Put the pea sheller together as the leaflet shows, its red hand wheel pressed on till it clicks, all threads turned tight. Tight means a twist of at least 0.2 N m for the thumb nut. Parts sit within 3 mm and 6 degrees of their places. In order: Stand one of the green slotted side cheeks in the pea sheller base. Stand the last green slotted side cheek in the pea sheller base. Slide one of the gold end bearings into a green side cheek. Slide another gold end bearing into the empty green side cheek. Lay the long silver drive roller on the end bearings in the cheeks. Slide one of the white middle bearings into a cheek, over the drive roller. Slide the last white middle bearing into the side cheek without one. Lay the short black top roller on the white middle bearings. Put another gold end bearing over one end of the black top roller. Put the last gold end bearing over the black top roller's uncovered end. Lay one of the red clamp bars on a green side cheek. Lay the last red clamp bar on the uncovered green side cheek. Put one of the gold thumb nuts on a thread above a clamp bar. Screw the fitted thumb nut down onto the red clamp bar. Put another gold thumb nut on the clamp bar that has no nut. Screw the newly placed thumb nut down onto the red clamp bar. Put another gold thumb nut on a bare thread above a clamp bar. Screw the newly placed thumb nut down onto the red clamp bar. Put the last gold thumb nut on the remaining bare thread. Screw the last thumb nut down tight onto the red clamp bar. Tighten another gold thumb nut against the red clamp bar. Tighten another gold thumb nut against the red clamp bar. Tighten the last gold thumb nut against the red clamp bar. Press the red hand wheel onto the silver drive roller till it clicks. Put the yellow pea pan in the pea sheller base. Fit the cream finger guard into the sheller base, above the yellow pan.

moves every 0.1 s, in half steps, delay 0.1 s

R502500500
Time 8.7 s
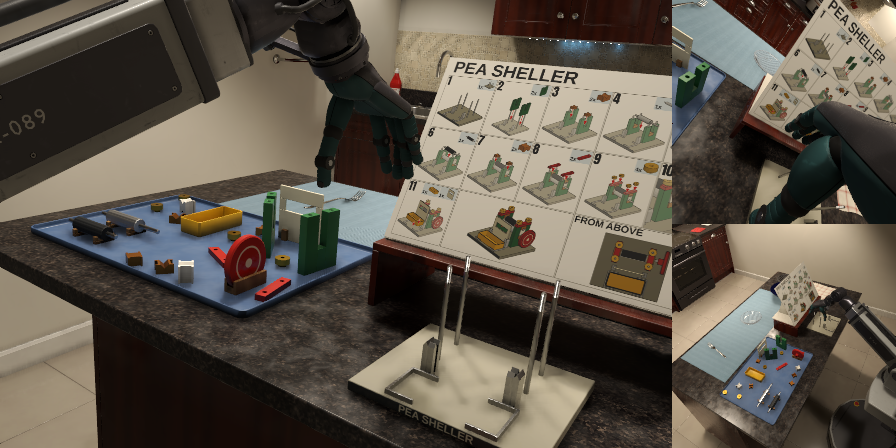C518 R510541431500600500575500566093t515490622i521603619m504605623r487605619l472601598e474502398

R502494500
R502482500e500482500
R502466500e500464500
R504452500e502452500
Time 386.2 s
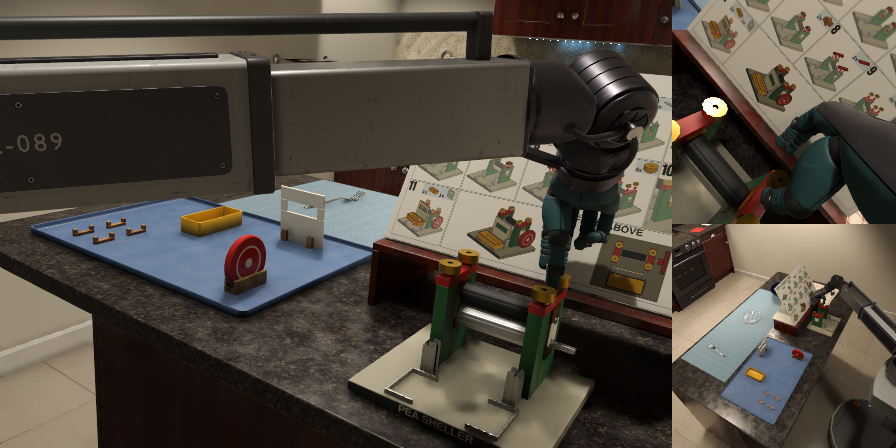C518 R567562415499600499537501593049t515511623i524575623m506575623r492531578l482532570e536514383

R522502530t499506499
R531500516t496505499
R532500500t495503500
R527500486t496502500
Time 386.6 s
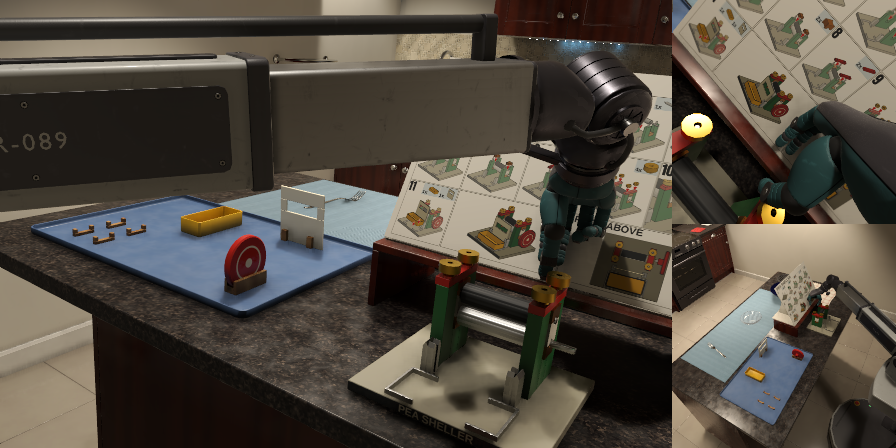C518 R570562422499600499537501593042t519518622i524575623m506575623r492531578l482532570e540514388

R516500475
R505500465t498499500
R491502465
R478502470t499493501
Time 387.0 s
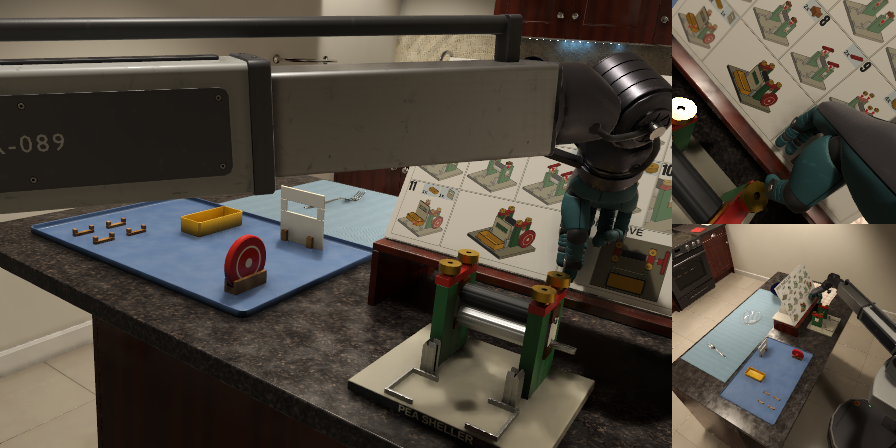C518 R574562417499600499537501593035t515526621i524575623m506575623r492531578l482532570e544514384

R469502482t502490502
R464500499t505489502
R467500517t509492502
R476500532t511498501
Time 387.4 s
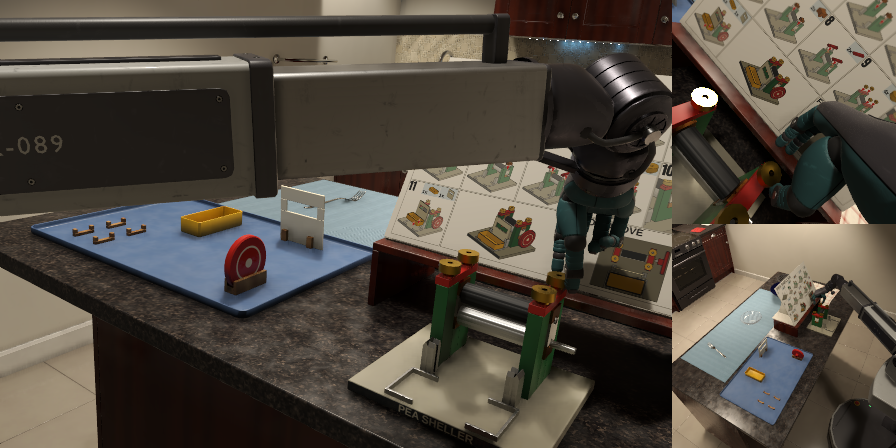C518 R570562413499600499537501593044t507517622i524575623m506575623r492531578l482532570e539514381

R493500539t510504500
R509502539t506507499
R522502530t502507499
R529500516t500506499
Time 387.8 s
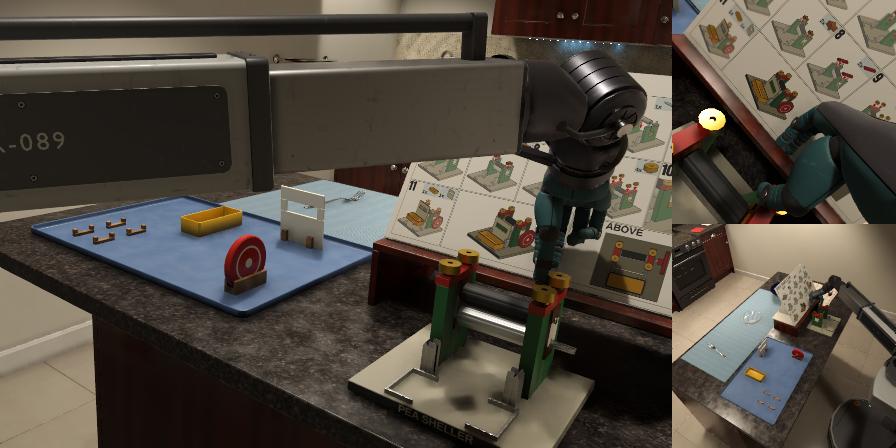C518 R567562419499600499537501593045t520515623i524575623m506575623r492531578l482532570e537514386

R530500500t496503500
R527500486
R518500475t496500500
R505500465t496498500
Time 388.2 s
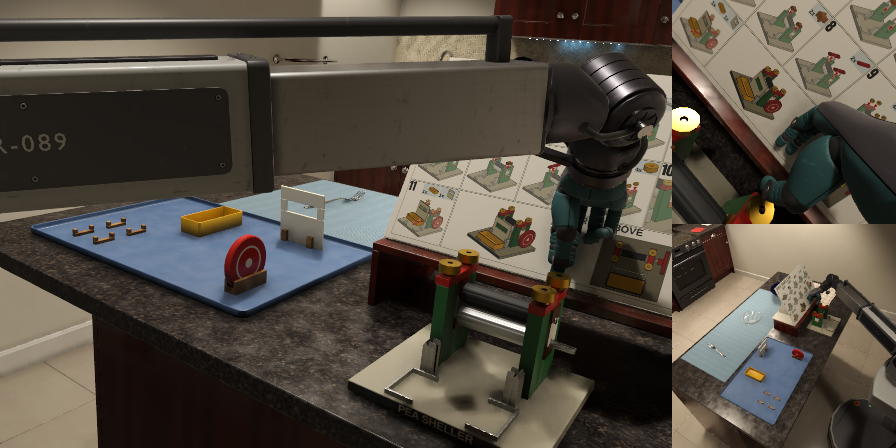C518 R573562420499600499537501593038t519522622i524575623m506575623r492531578l482532570e543514387

R491502465t496495500
R478502470t497492501
R474502478t501488502
Rt504487503
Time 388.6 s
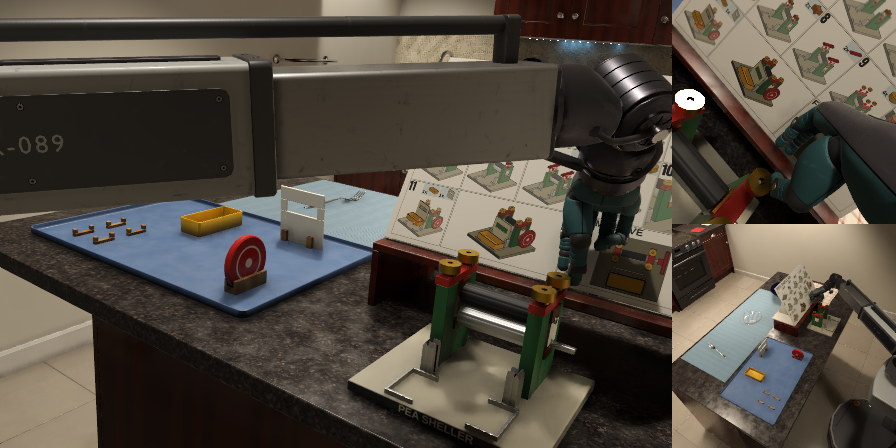C518 R573562414499600499537501593032t510528620i524575623m506575623r492531578l482532570e542514382

Rt508490502
Rt508495501
Rt507499500
R492500505t505502500
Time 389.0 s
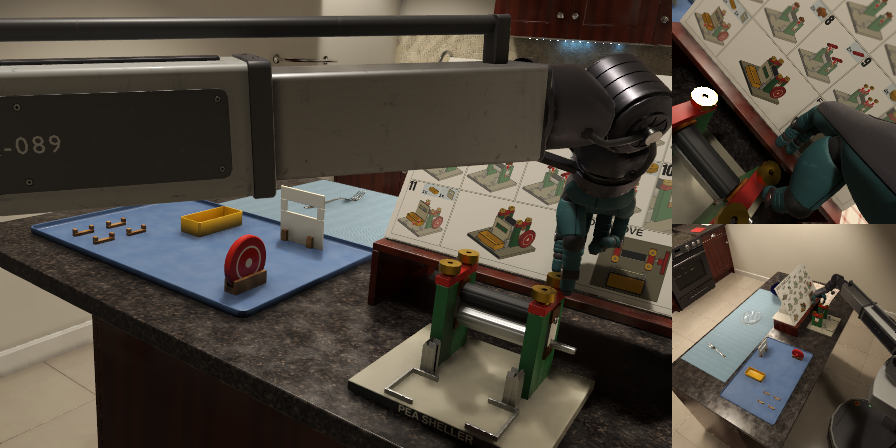C518 R571562413499600499537501593047t514513623i524575623m506575623r492531578l482532570e540514380

R481500510t504504500
R477500518t503506500
R482500529t503508499
R497500534t500508499
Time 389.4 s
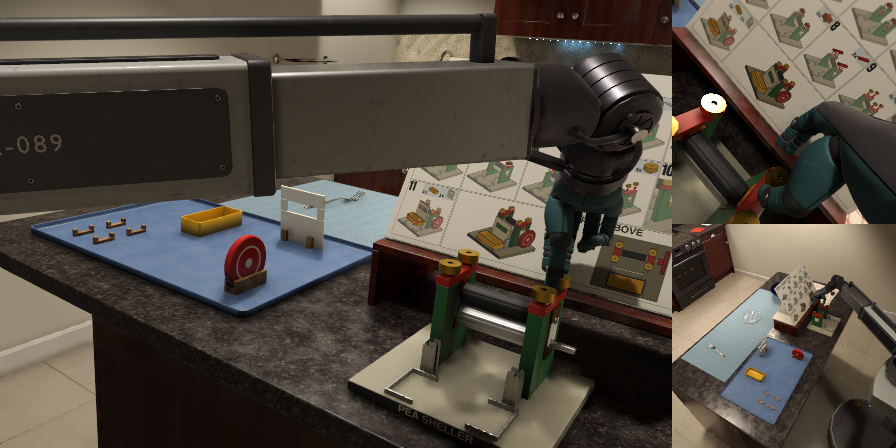C518 R567562414499600499537501593047t518514623i524575623m506575623r492531578l482532570e537515382

R511500535t499508499
R524502526t497502500
R531502516t497500500
R530500502
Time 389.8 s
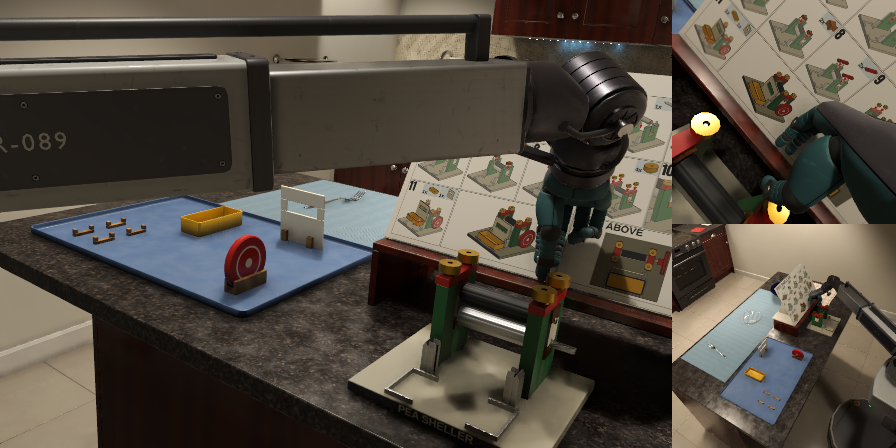C518 R569562421499600499537501593039t518521622i524575623m506575623r492531578l482532570e538514387

R527500486t498499500
R518500473t499499500
R505500465
R489500467
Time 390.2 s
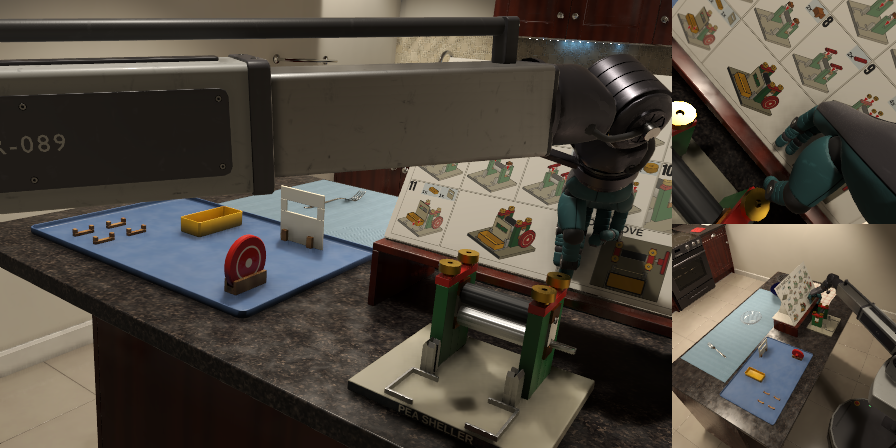C518 R574562419499600499537501593037t515523622i524575623m506575623r492531578l482532570e544514386

R478500472t500493501
R469502482t503490502
R464500497t506488502
R465500515t510491502
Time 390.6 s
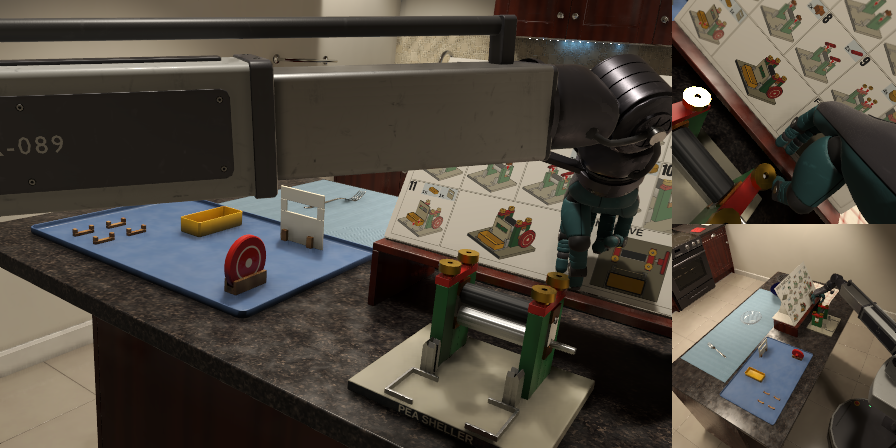C518 R572562413500600499537501593037t507524621i524575623m506575623r492531578l482532570e540514381

R476500532t512498501
R493502539t510503500
R509502539t506507499
R522502528t500506499
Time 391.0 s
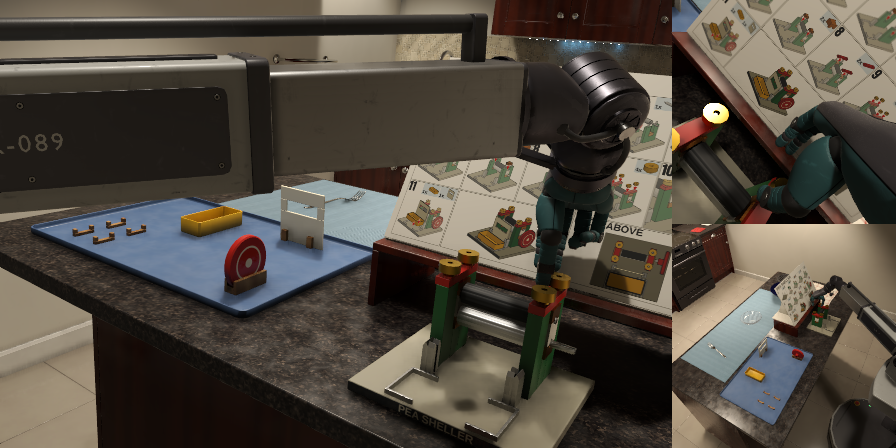C518 R567562418499600499537501593047t519513623i524575623m506575623r492531578l482532570e536515385

R529500516t496505499
R530500502t495503500
R527500486t495502500
R518500473
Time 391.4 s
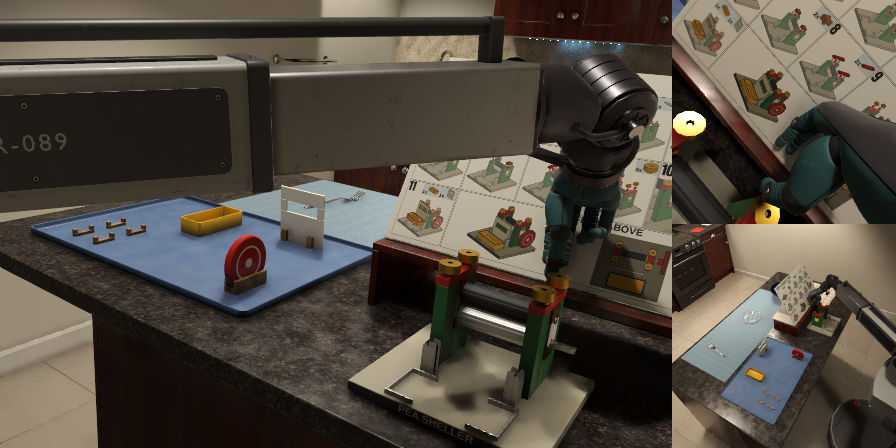C518 R572563421499600499537501593041t517520622i524575623m506575623r492531578l482532570e541515388

R505500463t497498500
R491502467
R478502472t499492501
R468502472t502489502
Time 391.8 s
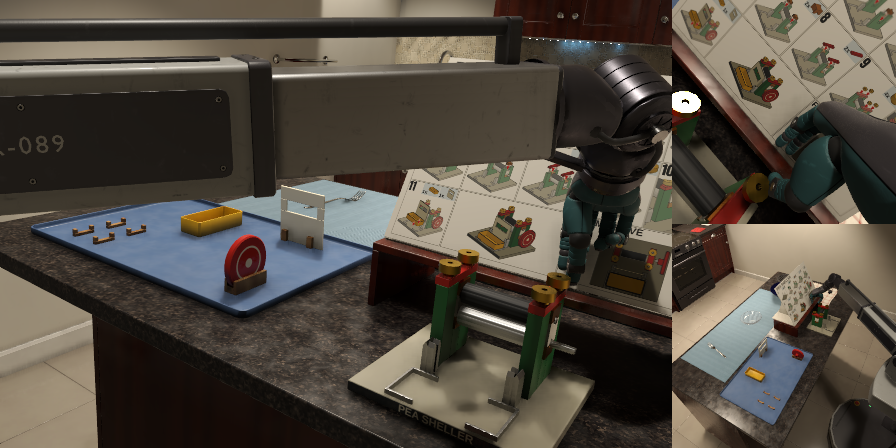C518 R574562416499600499537501593033t512528620i524575623m506575623r492531578l482532570e543514383

R464502471t505488502
R470500478500484500500t509491502
R485500489500456500500t505498500
R498500498500452502500t504502500
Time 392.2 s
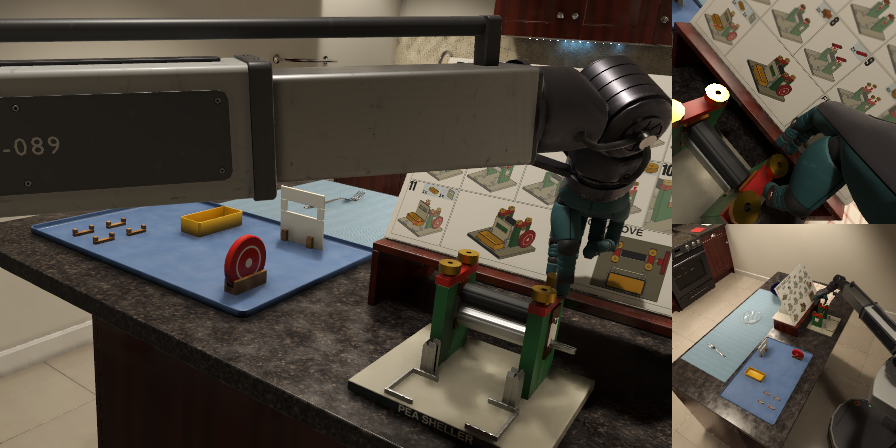C518 R568563410500600499534501594044t513516622i524575623m506575623r492531578l482532570e538515378

R502502500500472502500t501504500
Rt499504500
R500500502
hold
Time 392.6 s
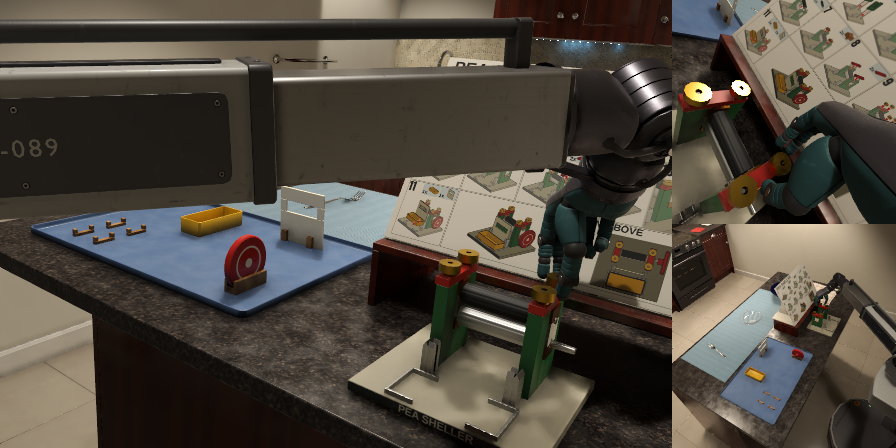C518 R567563409499600500512501599042t516519622i524575623m506575623r492531578l482532570e544515377

hold
R502498500t500502500i500499500m500499500
R502496498t500505500i500495500m500495500
R502496500t500508500i500492500m500492500
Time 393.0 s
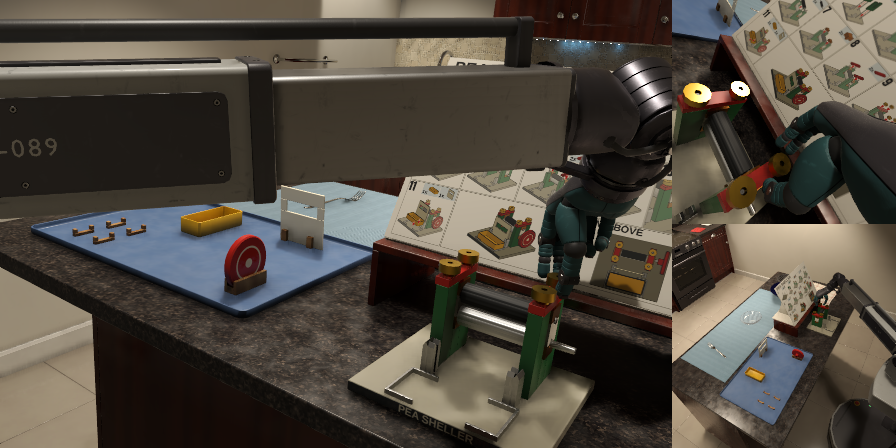C518 R567563409499600499512501599039t515521622i524575623m506574623r492531578l482532570e544515377

Rt500510500i500490500m500490500
Rt500511499i500489499m500490500
Rt500507498i499497499m500497499
Rt501516494i498495498m500495497r500499496l501500497
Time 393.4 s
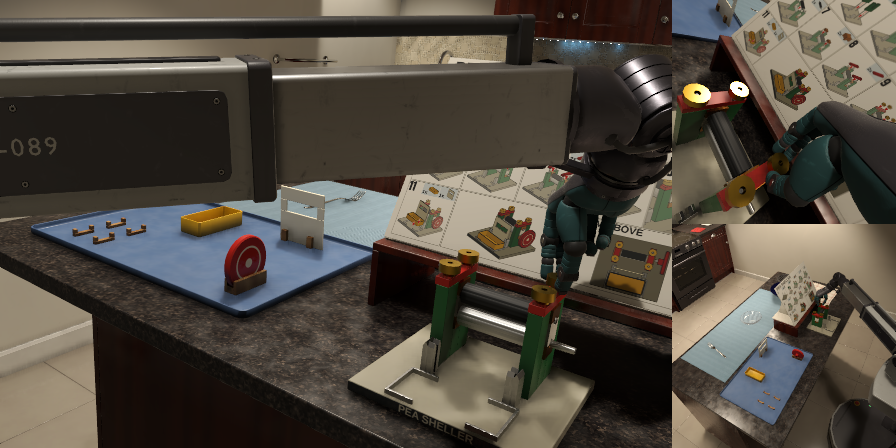C518 R567562409499600499512501599020t515529623i524563623m506564623r492531578l482532570e544514377

Rt503526489i498490497m499490495l501499496
Rt503527488i498488497m499488495r500499496l502499496
R502500502500502500500t503527488i498486497m499488495r500499496l502499496
R502500502500516500500m500488495r500499496l502500496
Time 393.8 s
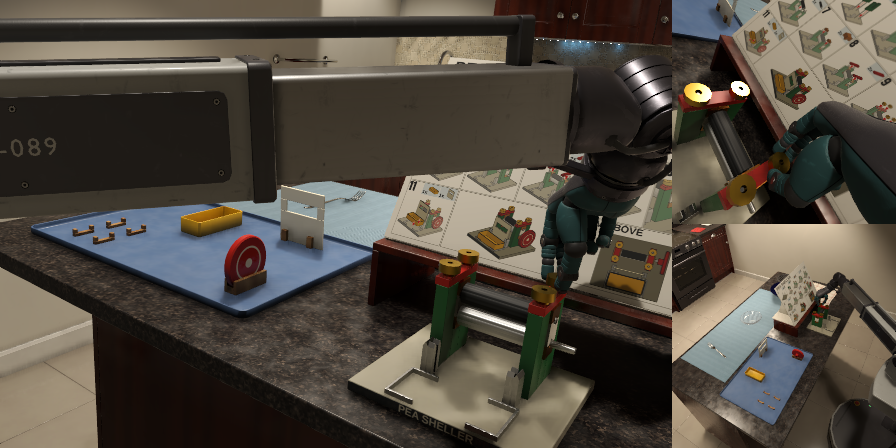C518 R567562409499600499512501599017t515531621i523563622m505563622r492530574l483531566e544515377

R502498502500532500500i498486496r500499496l501499496
R502500502500552500500r500499496l501499496
R502500502498568498500r500499496
R500500502498574498500i498487496r500499496l500500498
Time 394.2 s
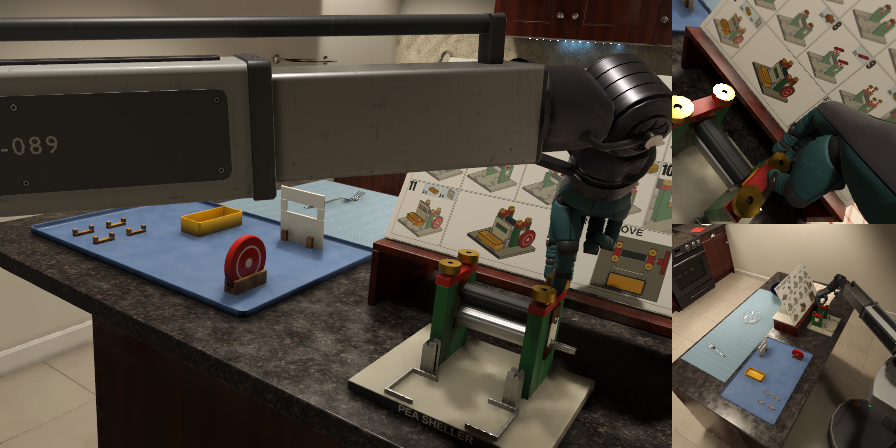C518 R567562409498600500539501592016t515531622i524563623m506563622r492529570l484530560e538515377

R500500502500576498500r500499496
R502500502500576498500
R502500502498576498500r500500496l500501499
R500500502498576500500
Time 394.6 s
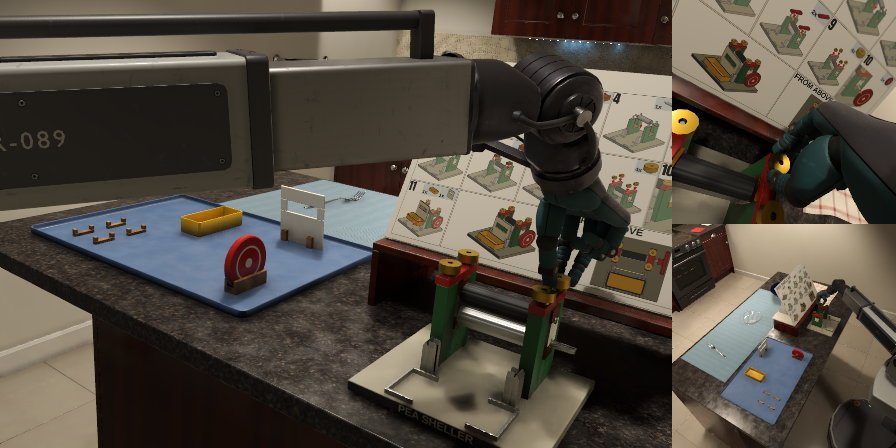C518 R567562409499600500581501558016t515531622i524562622m506563622r492528567l483530558e525515382

R500500502498576500500
R502500502498576498500
R502500502498576498500
R502500502498576500500
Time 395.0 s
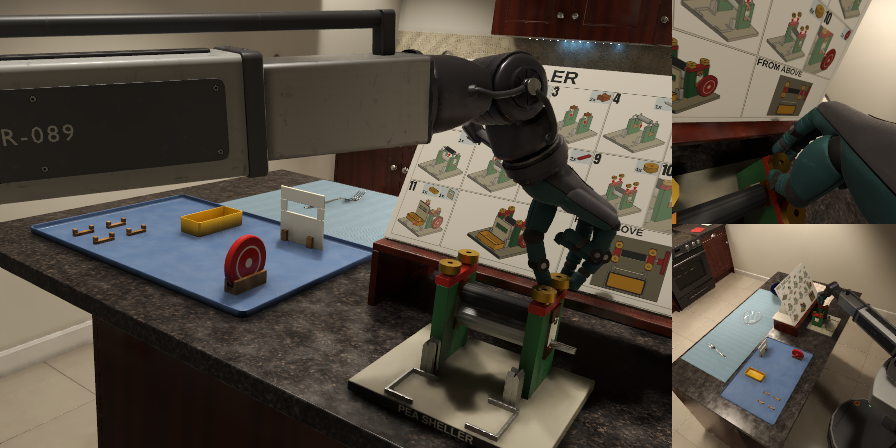C518 R567562409499600500600501508016t514531622i524562622m506563622r492528565l483531557e518515393

R502500502498576500500
R500500502498576500500
R500500500498576500500
R502500500496578502500
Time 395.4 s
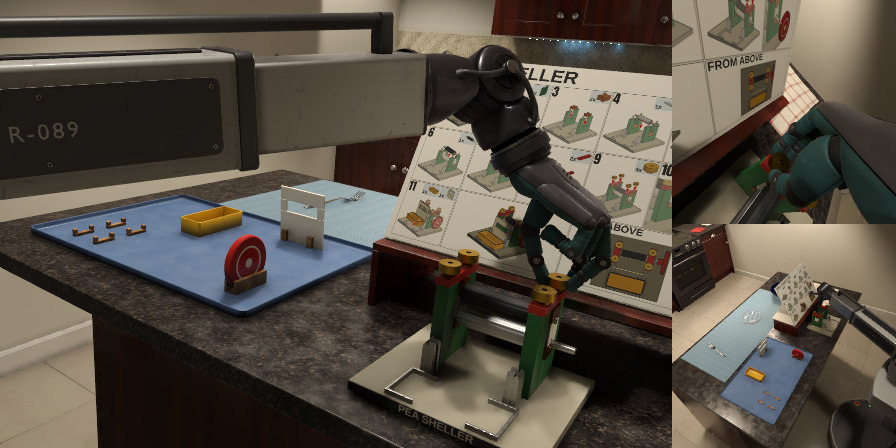C518 R567562409500600500589500455016t514532621i524563622m506563622r492528565l483531557e518515406

R502500500496578502500
R500500500498576502500
R500500500498576502500t506526488r499501498l501500500
R500500500498576502500
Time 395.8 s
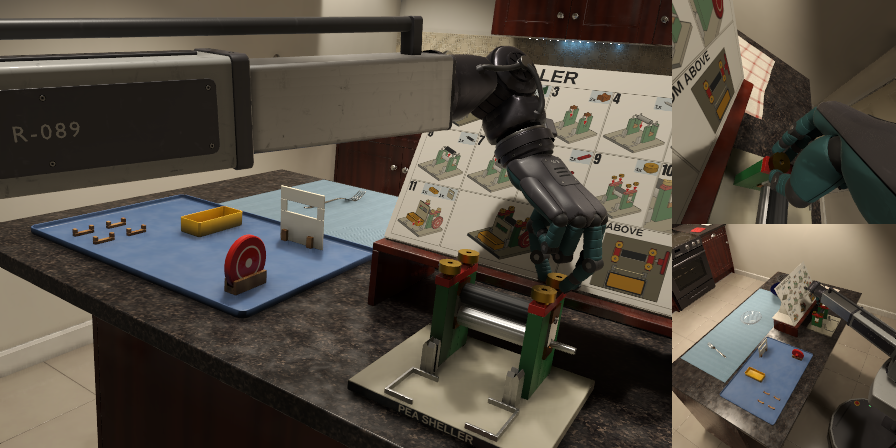C518 R568562409500600500553500415016t513532621i524563622m506563622r492528565l483531557e527515418

R500500500498572502500
R500500500498546500500
Rt509526488
hold
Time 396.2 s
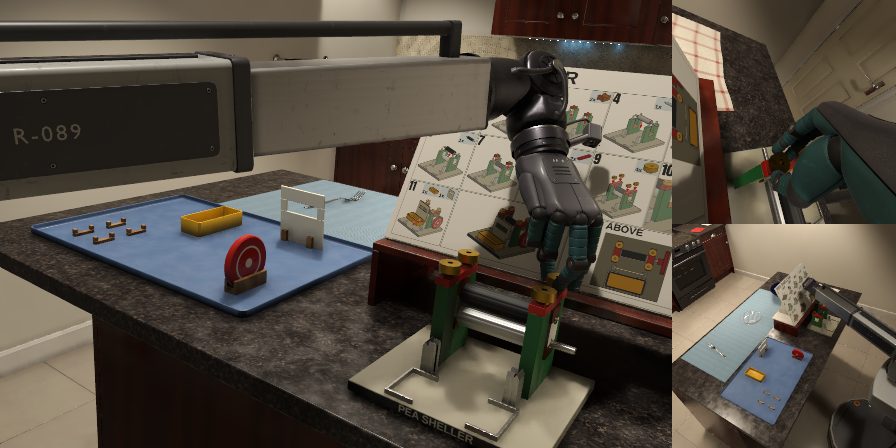C518 R568562409500600499514499401016t511532621i524563622m506564622r492529564l483531556e538515425

hold
Rt505514495i498493498m500493497r500500499l500500501
Rt499500500i500499500m500501500r500499500l501500500
Ri500501500r499500500l501500500
Rt500499500r500501500l501500500
Ri500501500m500501500r500501500
Rt501499500i500501500
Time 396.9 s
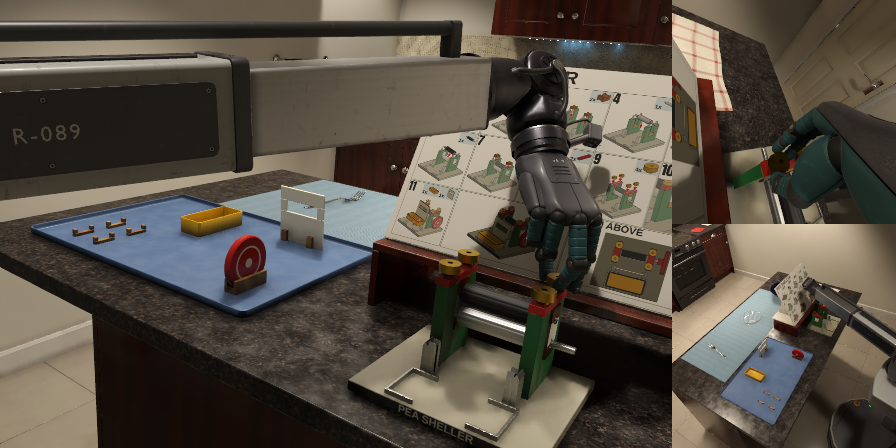C518 R568562409500600499514499401020t511530621i525565623m506566622r492529565l483531556e538515425

Rt501495500i500505500m500505500l500500501
Rt503491500i499508500m500507500r500500505l499500505
Rt503494500i499506500r499501507l500499507
Rm500502500l500501507
R502500500502480502500l500501504
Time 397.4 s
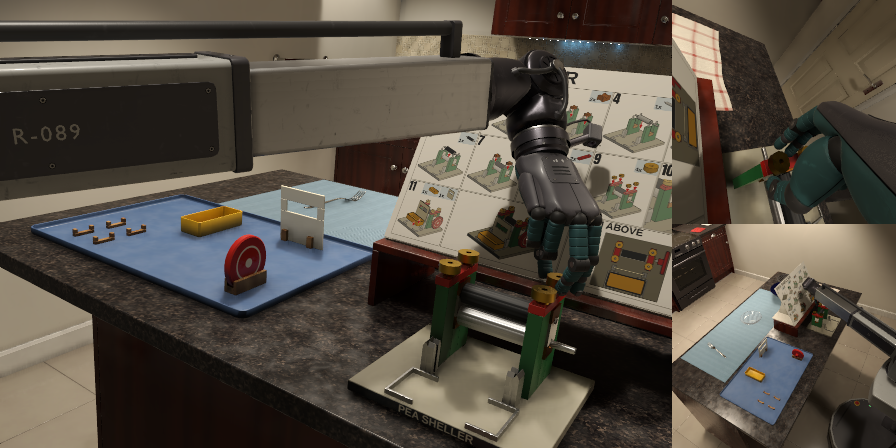C518 R567562409499600499514499401034t513523621i524572623m506572622r492529569l482530561e538515425

R502500500502440502500r500501503l500501503
R500500500500412500500r500501503
R498498500500400500500r500501503l500501502
R498498500502398500500r500501502l500501502
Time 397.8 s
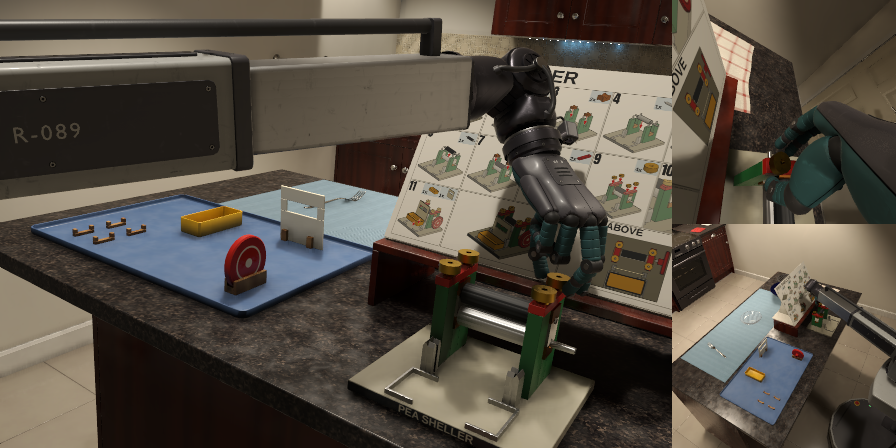C518 R568563409498600499548500412035t514523621i524572623m506572622r491531574l482531565e530515421

R500498498502398498500t501500500r500500503l500501505
R500500498502398498500
R500500500502398500500
R502500498504400500500
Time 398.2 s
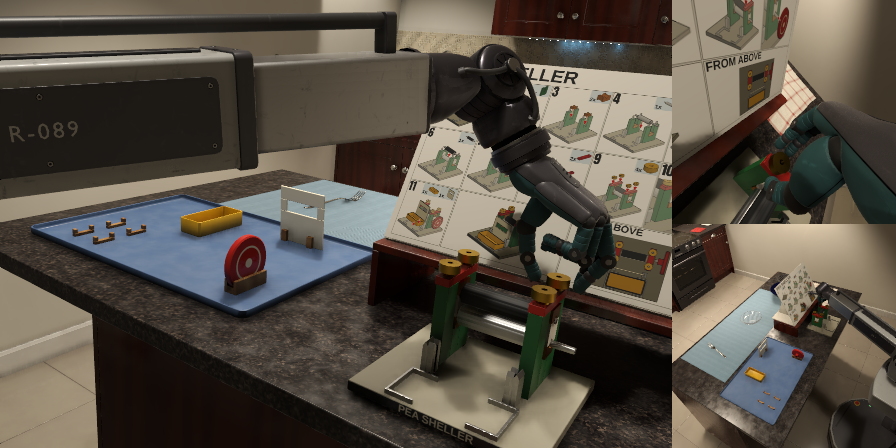C518 R567562410498600499594501467035t515522621i524572623m506572622r491531578l482532569e518514405

R502500498504400500500
R502498498504422498500
R504498498502460498500
R502500500502488500500
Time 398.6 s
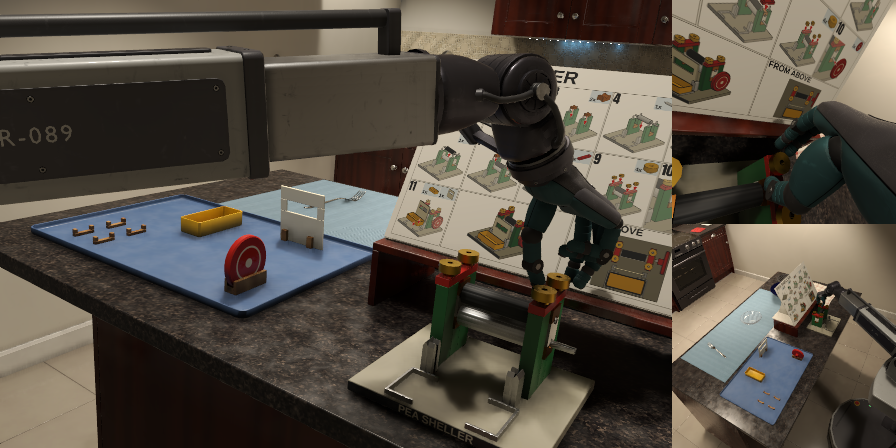C518 R567562409499600499595501533035t515522621i524572623m506572622r491531579l482532570e519514390

hold
hold
Rt500503500i500498500m500498500
Rt500506500i500494500m500494500
Rt500509500i500491500m500491500
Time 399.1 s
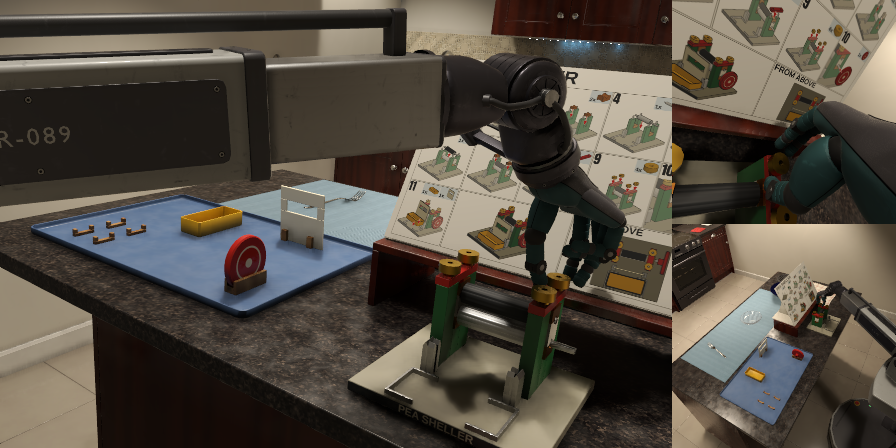C518 R567562409499600499593501538034t515523621i524572623m506572622r491531579l482532570e520514388

Rt500508501i500492500
Rt501506498i499497499m500498499r500500498
Rt502516494i499494498m499493497r500499496l501500497
Rt503526488i498488496m499488494l501499496
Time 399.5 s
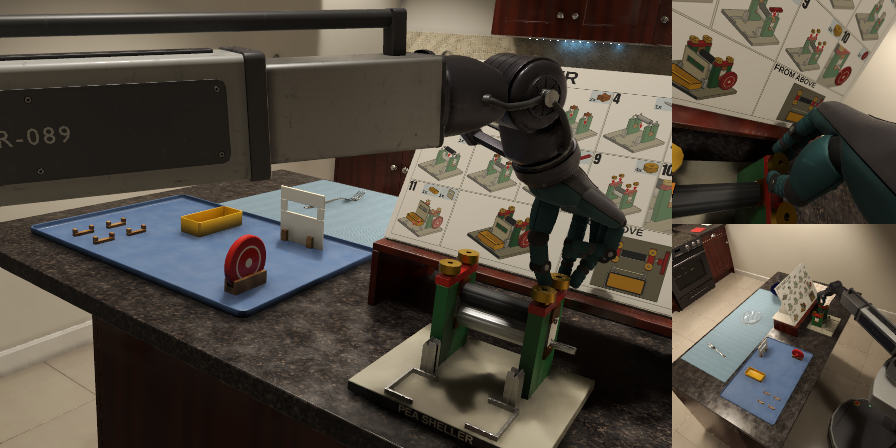C518 R567562409499600499593501537020t515530622i524564623m506565623r491531578l482532570e520514388

Rt503523490i499489497m499489495r500499496l502499496
R502500502500508500500t503524490i498489497r500499496l501499496
R502500502500522500500t504525489i498488497m500489496r500499496l501499496
R502500502500540500500r500499496l501499496
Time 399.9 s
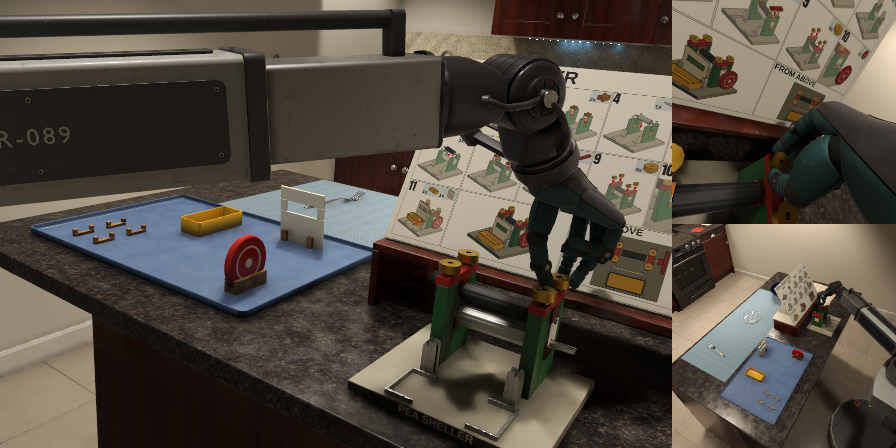C518 R567562409499600500593501536017t515532621i524563622m505563621r492530574l483531565e520515388

R502500500498558500500r500499496l501500496
R502500502498566500500m500488495r500499496
R504500502498570500500t508524489r500499496l500500498
R502500500498570500500r500499496l500500498
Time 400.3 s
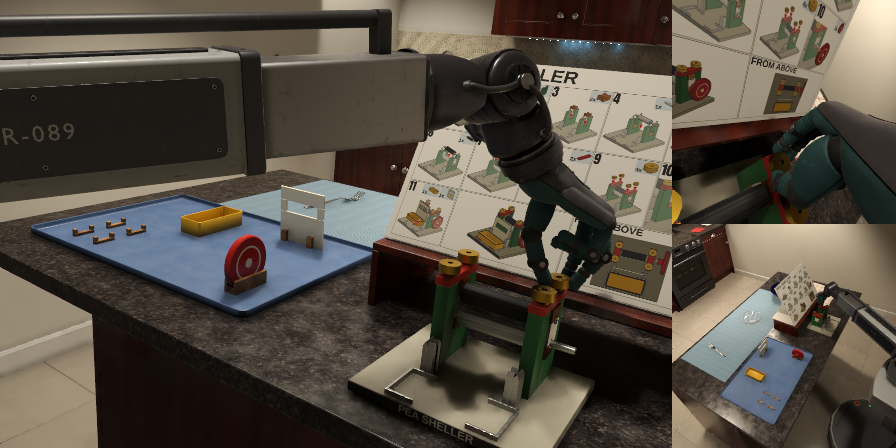C518 R567562409499600500600501500017t511532621i524563622m506564622r492529570l484530560e517515396

R502500500498570498500
R502500500498570500500t512525489m499486494r500500496l500501499
R502500500498570500500
R502500498498570500500
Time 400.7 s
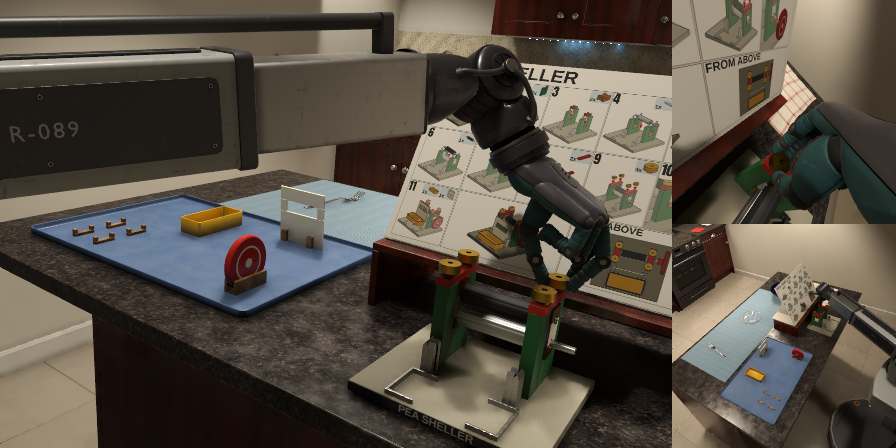C518 R567562410499600500588500453016t511532620i524562622m507566622r492528566l483531557e519515408

R500500496498570500500
R500500496498556502500t509524489i498493497m498483492r500501498
R498500496498530502500
hold
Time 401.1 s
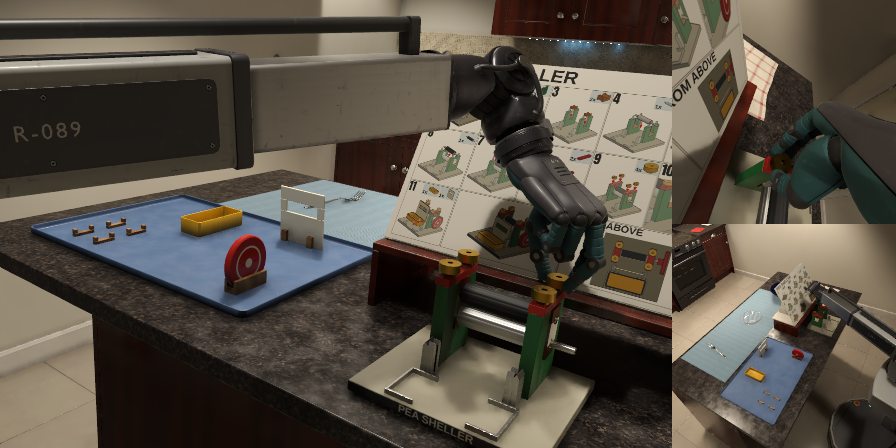C518 R568562410500600499558500418016t511533620i524561622m507566622r492528565l483531557e527514419

Rt512524489i497492497m499484493
hold
Rt507512496i498495499m500492497r500500499
Rt499500500i500499500m501500500r500499500l500499500
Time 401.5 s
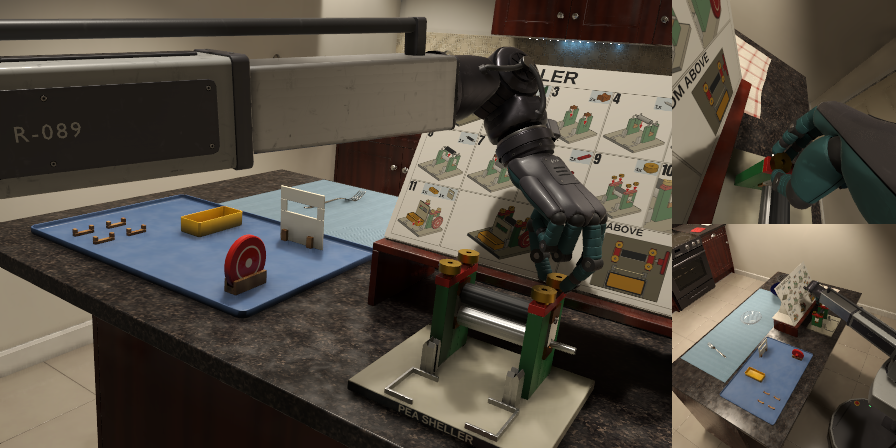C518 R568562410500600499555499416016t512533620i524562621m505565622r492529564l483531557e528515420

Rt500499500i501500500m501501500r499500500l500499500
Ri500501500m500501500r500501500l500501500
Rt501500500m500501500r500501500l500501500
Rt500500499i499500500m500502500
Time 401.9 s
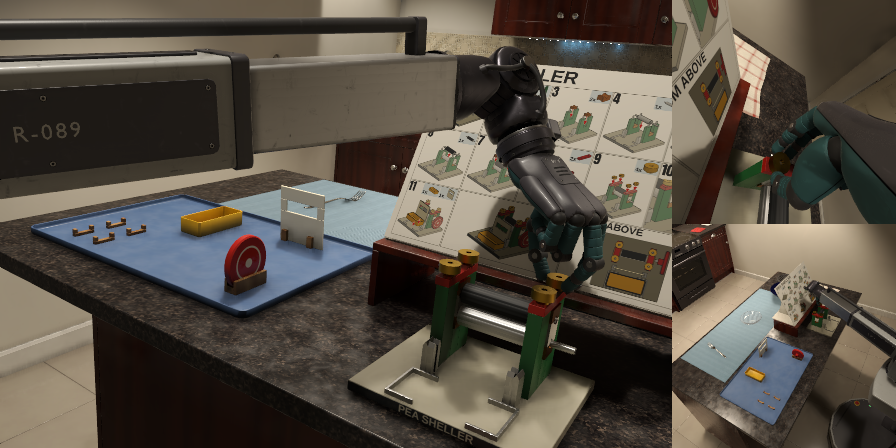C518 R568562409499600499554499416020t511530621i525564622m506567622r492529565l483531556e528515419

Rt500496500i500504500m500505500l500500501
Rt502492500i499509500m500505500r500500503l500500507
Rt503493501i499510500l500500506
Rt503496501i499506500m500501500r499501510l500500507
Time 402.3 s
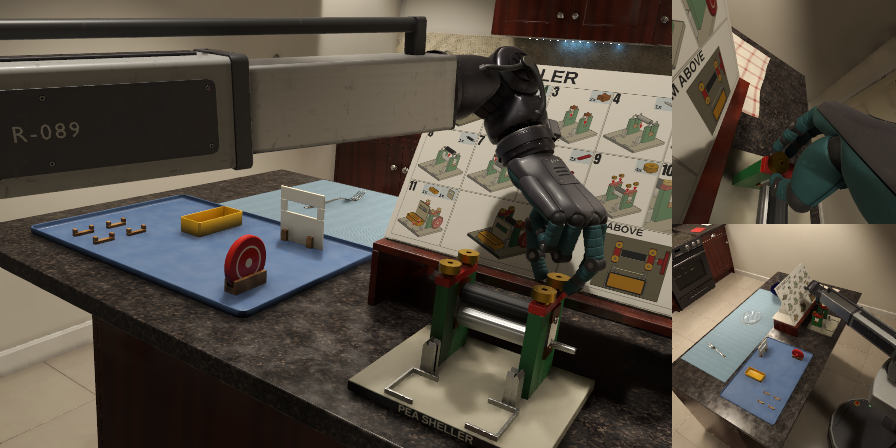C518 R567562409499600499554499416028t512527621i525568622m506571622r492529566l482531558e528515419

R502500500502480500500i500501501l501499507
R502500500502442500500i500498501r499501507l500500506
R500500500500416500500r500501503l500500504
R500500500500406500500r500501502
